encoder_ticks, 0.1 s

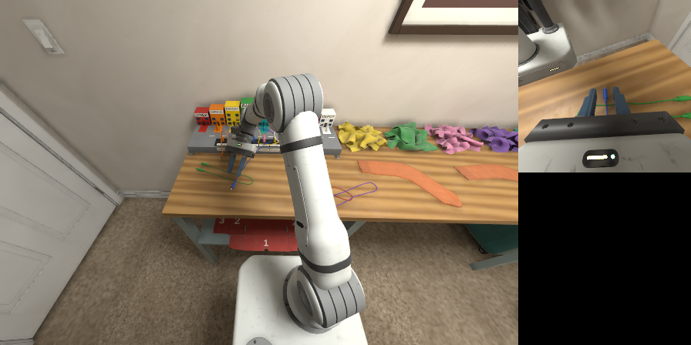R joints -20 39 92 30 94 29, 444 257 62, -75 26 -61, 34 94 -1, 30. Torso joints 350. Base. Camera 1 152 578, 65 1 -76, 2 -100 0
1823,2488,3091,2393,3122,2380,30,350,0,0,2048

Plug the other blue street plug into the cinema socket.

1821,2496,3106,2395,3104,2366,30,350,0,0,2048
